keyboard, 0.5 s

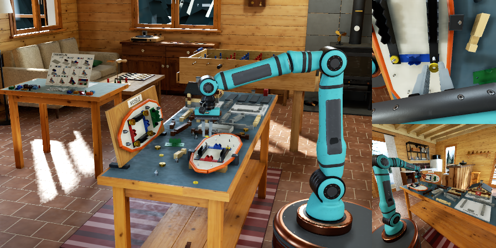R 97 633 1978, 0 100 0, -100 0 9, 19. Base. Camera 735, 0 28 96, 100 0 0

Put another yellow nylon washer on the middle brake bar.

> f27 s1 x6
